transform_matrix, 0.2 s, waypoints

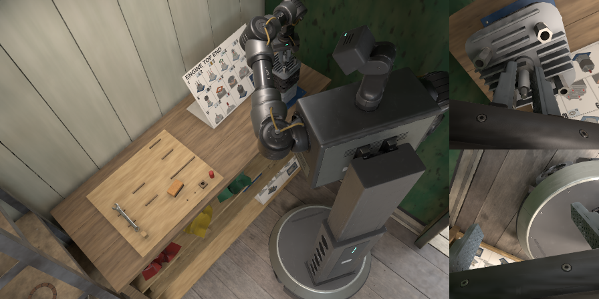R 106 -322 537, 0 0 -100, -97 26 0, 110. L 603 18 1111, 0 0 -100, 15 99 0, 20. Base. Camera -494 492 2332, 52 -7 -85, -28 -96 -9
right matrix: -0.259 -0.966 -0.001 0.106 -0.966 0.259 -0.002 -0.322 0.002 0.000 -1.000 0.537; gripper: 0.110
left matrix: -0.989 0.150 0.003 0.603 0.150 0.989 0.002 0.018 -0.003 0.002 -1.000 1.111; gripper: 0.020
base: 0.000 0.000 0.000

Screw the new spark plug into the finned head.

right matrix: -0.259 -0.966 -0.001 0.106 -0.966 0.259 -0.001 -0.322 0.002 0.000 -1.000 0.537
left matrix: -0.965 0.261 0.003 0.603 0.261 0.965 0.001 0.018 -0.002 0.002 -1.000 1.111; gripper: 0.016
